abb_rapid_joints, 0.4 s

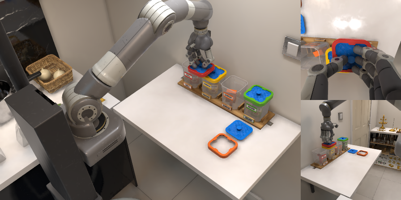R joints 20 52 34 76 -50 72 -90, 720 11 207, 0 0 -100, 1 100 0, 18, tips 0 -20 175, 30 14 176, 0 21 178, -30 14 176. Torso joints 907. Camera -301 -829 1193, 46 58 -67, 71 -70 -11
MoveAbsJ [19.5,52.0,34.2,76.2,-50.4,72.0,-90.5], vmax, fine, tool0;
g_MoveTo 17.7;
Set_thumb [0.0,-20.1,175.2];
Set_index [30.3,14.2,176.3];
Set_middle [0.0,20.9,178.3];
Set_ring [-30.3,14.2,176.3];
Set_torso [907.2];

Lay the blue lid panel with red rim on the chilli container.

MoveAbsJ [9.7,58.6,32.3,63.7,-51.6,76.8,-87.9], vmax, fine, tool0;
g_MoveTo 3.1;
Set_thumb [0.0,-13.6,172.9];
Set_index [30.3,13.8,176.2];
Set_middle [0.0,13.5,176.1];
Set_ring [-30.3,13.9,176.2];
